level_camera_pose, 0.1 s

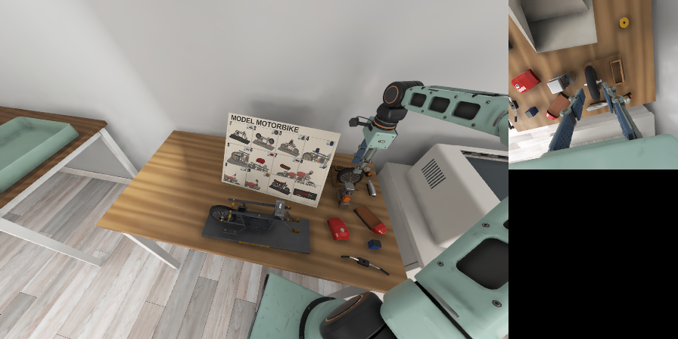R 405 515 474, 0 100 -1, 21 1 98, 42. Base. Camera 649, 0 76 65, 100 0 0
R601629368500600499521501598042 B500500500

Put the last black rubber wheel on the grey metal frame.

R601635368
